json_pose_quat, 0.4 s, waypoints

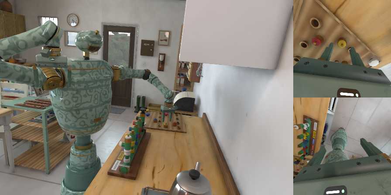R 252 -331 442, 0 0 -100, -50 -87 0, 110. L 382 513 74, -1 -1 -100, -55 -83 1, 52. Base. Camera 999 -735 619, -53 80 -26, 82 57 8
{"right": {"position": [0.252, -0.331, 0.442], "rotation": [0.000, 0.967, -0.256, 0.000], "gripper": 0.110}, "left": {"position": [0.382, 0.513, 0.074], "rotation": [0.004, 0.957, -0.289, -0.002], "gripper": 0.052}, "base": [0.000, 0.000, 0.000]}

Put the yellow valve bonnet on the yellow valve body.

{"left": {"position": [0.382, 0.513, 0.027], "rotation": [0.003, 0.958, -0.287, -0.001]}}
